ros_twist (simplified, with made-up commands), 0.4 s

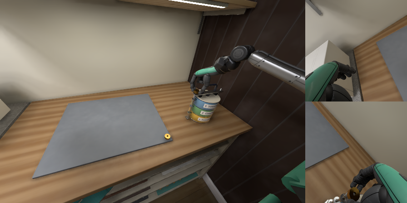R 498 -428 199, -1 0 -100, 97 25 -1, 20, tips 15 29 124, 24 65 125, 6 64 125, -10 40 62, -21 39 56. L 418 332 313, 0 0 -100, -98 -17 0, 96, tips 15 12 123, 21 -106 124, 4 -106 125, -13 -107 122, -28 -104 102. Base. Camera 150 -33 460, 74 -32 -59, -36 -93 5

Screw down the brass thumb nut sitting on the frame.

right_twist: {linear: {x: 0.002, y: 0.000, z: 0.000}, angular: {x: 0.00, y: 0.00, z: -1.91}}
right_gripper: {position: 0.005}
right_thumb: {thumb_x: -0.001, thumb_y: -0.003, thumb_z: 0.001}
right_index: {index_x: 0.000, index_y: 0.000, index_z: 0.000}
right_middle: {middle_x: 0.000, middle_y: 0.000, middle_z: 0.000}
right_ring: {ring_x: 0.000, ring_y: -0.001, ring_z: -0.006}
right_little: {little_x: -0.001, little_y: 0.000, little_z: -0.004}
left_twist: {linear: {x: 0.000, y: 0.000, z: 0.000}, angular: {x: 0.00, y: 0.00, z: 0.00}}
left_gripper: {position: 0.096}
left_thumb: {thumb_x: 0.000, thumb_y: 0.000, thumb_z: 0.000}
left_index: {index_x: 0.000, index_y: 0.000, index_z: 0.000}
left_middle: {middle_x: 0.000, middle_y: 0.000, middle_z: 0.000}
left_ring: {ring_x: 0.000, ring_y: 0.000, ring_z: 0.000}
left_little: {little_x: 0.000, little_y: 0.000, little_z: 0.000}
cmd_vel: {linear: {x: 0.000, y: 0.000}, angular: {z: 0.000}}
